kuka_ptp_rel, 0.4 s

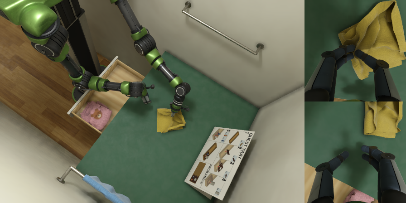R joints -16 3 110 33 -105 67, 510 -51 886, 43 5 -90, 61 -76 24, 30, tips 0 -24 146, 12 22 147, -12 23 147. L joints -17 43 43 36 -69 103, 705 -19 842, 8 3 -100, 12 -99 -3, 0, tips 0 8 142, 12 -8 144, -12 -8 145. Torso joints 638. Base. Camera 685 -501 2170, -10 33 -94, 85 51 9

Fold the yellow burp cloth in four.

L: PTP_REL {A1 -0.32, A2 -1.03, A3 3.20, A4 -0.72, A5 -0.99, A6 1.20}
